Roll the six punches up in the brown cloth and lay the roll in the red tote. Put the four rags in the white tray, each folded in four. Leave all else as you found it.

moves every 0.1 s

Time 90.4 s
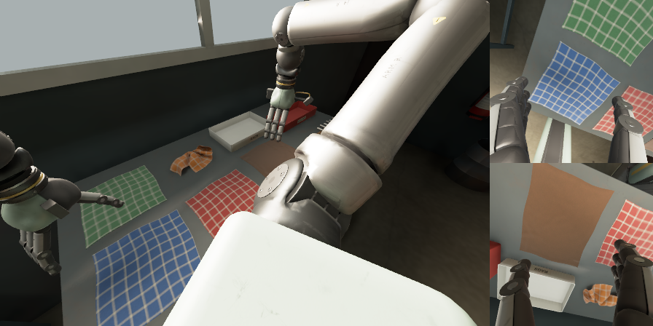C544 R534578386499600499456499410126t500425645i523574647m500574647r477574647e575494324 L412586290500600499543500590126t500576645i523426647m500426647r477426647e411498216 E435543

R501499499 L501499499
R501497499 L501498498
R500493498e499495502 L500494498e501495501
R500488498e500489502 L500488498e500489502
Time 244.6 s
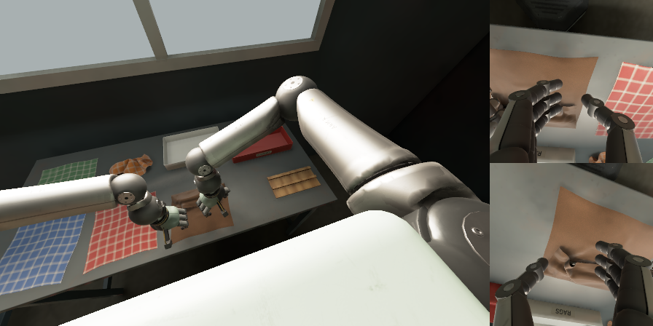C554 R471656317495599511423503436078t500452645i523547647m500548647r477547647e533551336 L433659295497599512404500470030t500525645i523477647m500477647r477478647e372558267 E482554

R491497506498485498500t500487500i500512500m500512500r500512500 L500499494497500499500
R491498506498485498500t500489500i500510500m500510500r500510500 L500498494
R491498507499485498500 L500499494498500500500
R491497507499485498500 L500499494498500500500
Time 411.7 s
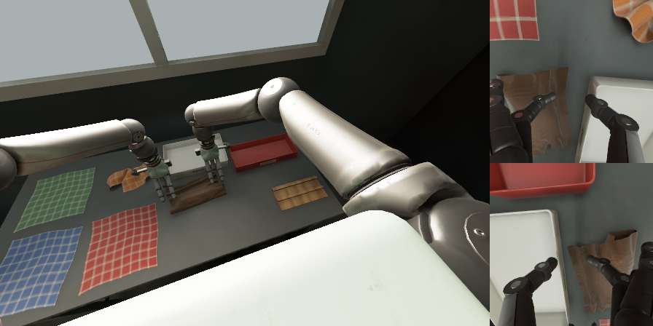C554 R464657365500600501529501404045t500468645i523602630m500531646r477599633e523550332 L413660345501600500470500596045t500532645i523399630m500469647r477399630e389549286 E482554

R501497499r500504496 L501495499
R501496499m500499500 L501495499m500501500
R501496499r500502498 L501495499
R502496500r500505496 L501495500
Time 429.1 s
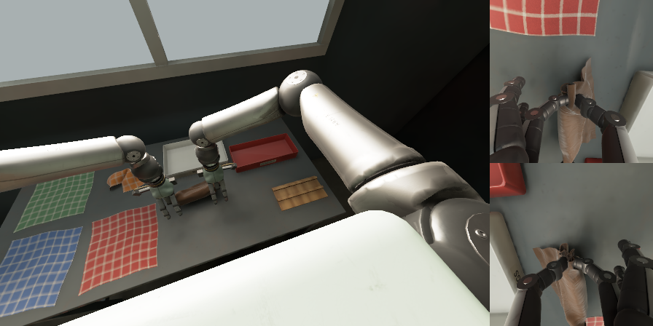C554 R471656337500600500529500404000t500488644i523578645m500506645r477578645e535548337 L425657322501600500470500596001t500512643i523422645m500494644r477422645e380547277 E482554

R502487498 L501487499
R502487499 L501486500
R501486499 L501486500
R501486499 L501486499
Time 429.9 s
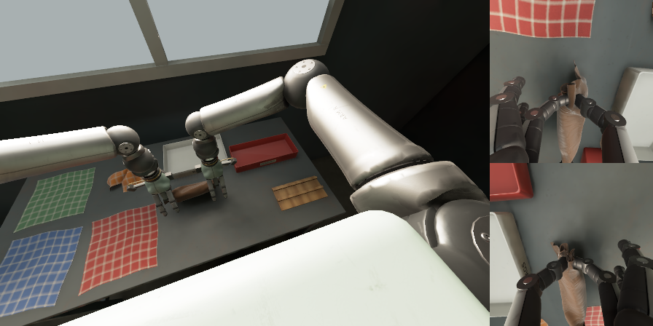C554 R471648337500600500529500404000t500488644i523578645m500506645r477578645e537543337 L425649322500600500471500596001t500512643i523422645m500494644r477422645e379542276 E482554

hold
hold
hold
hold
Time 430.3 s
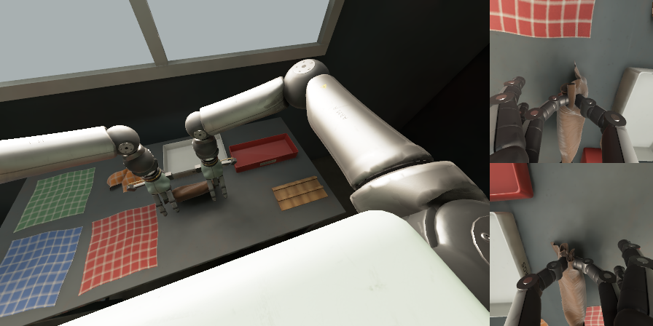C554 R471648337500600500529500404000t500488644i523578645m500506645r477578645e537543337 L425649322500600500470500596001t500512643i523422645m500494644r477422645e379542276 E482554

hold
hold
B500499499
B500491493
B501476481
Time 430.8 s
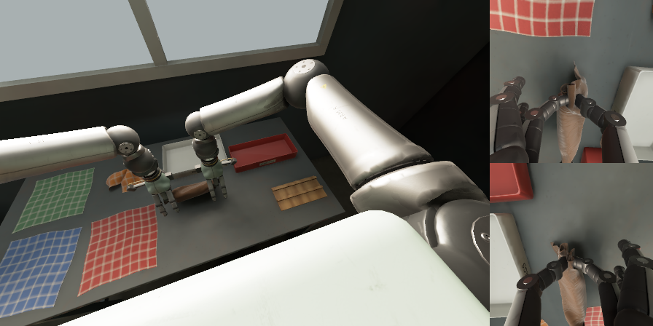C554 R471648337500600500529500404000t500488644i523578645m500506645r477578645e539543337 L425649323501600500471500596001t500512643i523422645m500494644r477422645e380542277 E482554

B501461469
B501450461
B501448459
B501452462
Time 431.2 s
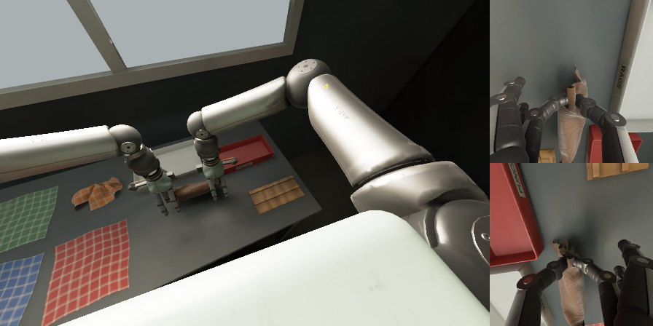C555 R471648337500600500529500404000t500488644i523578645m500506645r477578645e537543336 L425649322500600500471500596001t500512643i523422645m500494644r477422645e379542276 E482554

B500461469
B500479483
hold
hold
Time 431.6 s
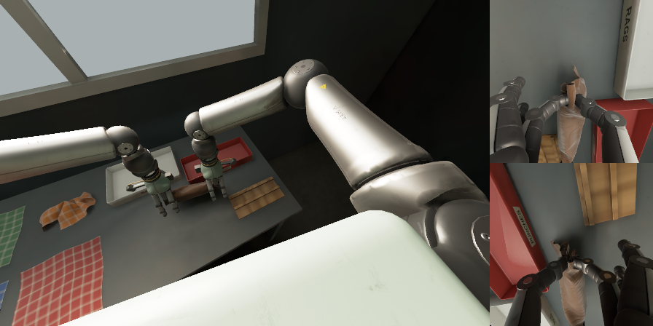C555 R469648336499600500529500404000t500488644i523578645m500506645r477578645e533543336 L423648322500600500471500596001t500512643i523422645m500494644r477422645e375542275 E482554

hold
hold
hold
hold
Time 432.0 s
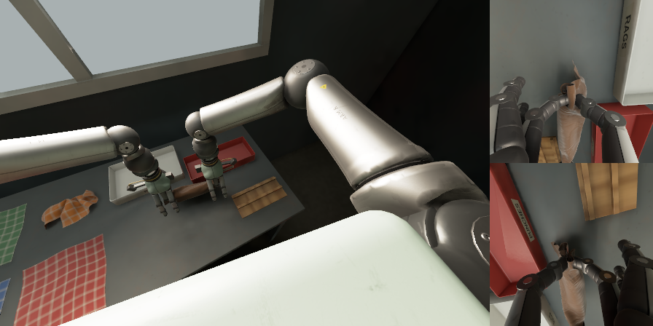C554 R471648337500600500529500404000t500488644i523578645m500506645r477578645e538543337 L425649323501600500470500596001t500512643i523422645m500494644r477422645e379542276 E482554

hold
hold
hold
hold
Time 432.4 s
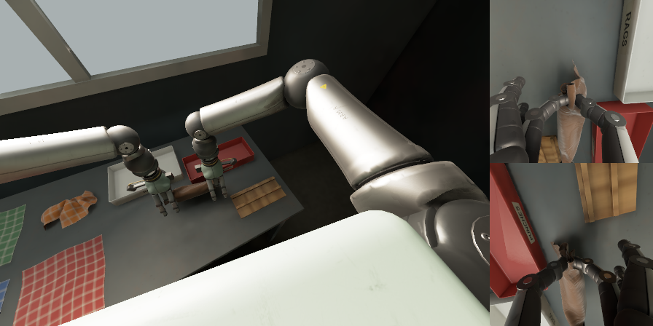C554 R471648337500600500529500404000t500488644i523578645m500506645r477578645e537543337 L425649322500600500470500596001t500512643i523422645m500494644r477422645e379542276 E482554

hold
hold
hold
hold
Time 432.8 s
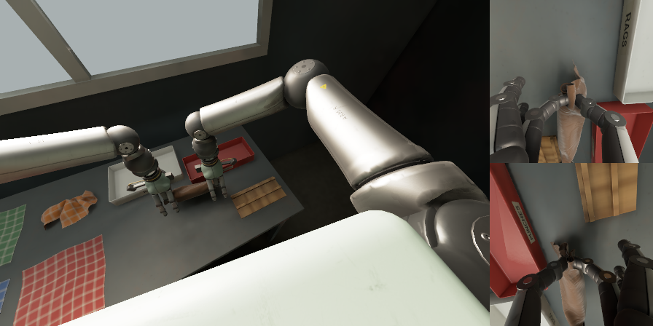C554 R471648337500600500529500404000t500488644i523578645m500506645r477578645e537543337 L425649322500600500470500596001t500512643i523422645m500494644r477422645e379542276 E482554

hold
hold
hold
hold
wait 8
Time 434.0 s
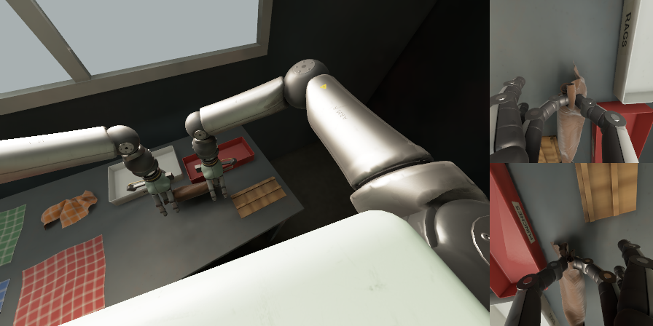C554 R471648337500600500529500404000t500488644i523578645m500506645r477578645e537543337 L425649322500600500470500596001t500512643i523422645m500494644r477422645e379542276 E482554

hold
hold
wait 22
R508498505500499500500 L509497503500499500500
R515498512500498500500 L516497508500498500500
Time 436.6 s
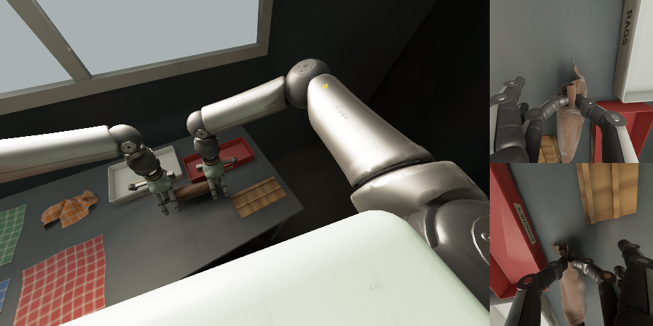C554 R473648339501600500530500405000t500488644i523578645m500506645r477578645e538543337 L427649324501600500469500595001t500512643i523422645m500494644r477422645e380543277 E482554

R519498516499497500500 L521498512499498500500
R521498517499497500500 L522498513499497500500
R521498518499497500500 L522497513499497500500
R520498518499497500500 L522497513500497500500
